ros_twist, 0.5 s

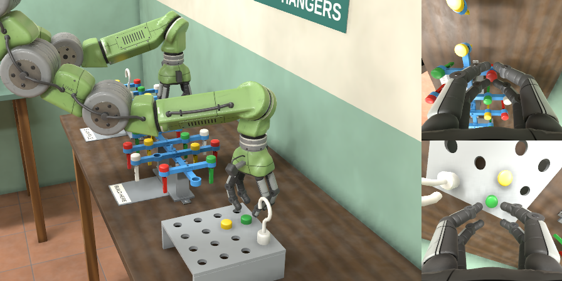R 569 -372 932, 0 0 -100, -51 86 0, 30, tips 18 -23 147, 18 23 146, -18 24 147, -18 -23 147. L 558 131 987, 0 0 -100, 100 1 0, 3, tips 18 9 147, 18 -9 147, -18 -9 147, -18 10 146. Base. Camera 76 -1335 1584, 34 84 -41, 93 -38 0

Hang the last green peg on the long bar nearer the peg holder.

right_twist: {linear: {x: -0.001, y: 0.000, z: -0.048}, angular: {x: 0.00, y: 0.01, z: 0.00}}
right_gripper: {position: 0.017}
right_thumb: {thumb_x: 0.000, thumb_y: 0.018, thumb_z: 0.000}
right_index: {index_x: 0.000, index_y: -0.015, index_z: -0.002}
right_middle: {middle_x: 0.000, middle_y: -0.015, middle_z: 0.000}
right_ring: {ring_x: 0.000, ring_y: 0.014, ring_z: 0.000}
left_twist: {linear: {x: 0.000, y: 0.000, z: 0.000}, angular: {x: 0.00, y: 0.00, z: 0.00}}
left_gripper: {position: 0.003}
left_thumb: {thumb_x: 0.000, thumb_y: 0.000, thumb_z: 0.000}
left_index: {index_x: 0.000, index_y: 0.000, index_z: 0.000}
left_middle: {middle_x: 0.000, middle_y: 0.000, middle_z: 0.000}
left_ring: {ring_x: 0.000, ring_y: 0.000, ring_z: 0.000}
cmd_vel: {linear: {x: 0.000, y: 0.000}, angular: {z: 0.000}}
